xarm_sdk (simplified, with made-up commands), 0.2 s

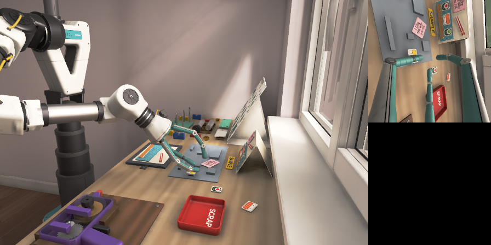R 633 -105 63, 61 37 -70, 77 -50 40, 42, tips 0 -27 199, 24 14 200, -24 14 200. Base. Camera 871 -795 395, -36 89 -27, 93 38 -1
arm.set_servo_cartesian([633.1, -105.0, 62.6, 150.1, -36.5, 75.5])
arm.set_gripper_position(206)
arm.move_thumb(0.0, -27.4, 199.4)
arm.move_index(23.9, 13.8, 199.7)
arm.move_middle(-23.9, 14.0, 199.9)
base.move(0.0, 0.0, 0.0)

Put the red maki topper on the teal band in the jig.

arm.set_servo_cartesian([684.2, -136.2, 48.9, 151.2, -38.8, 51.1])
arm.set_gripper_position(205)
arm.move_index(23.4, 14.1, 199.6)
arm.move_middle(-23.9, 14.1, 199.9)
base.move(-0.1, 0.0, 0.0)
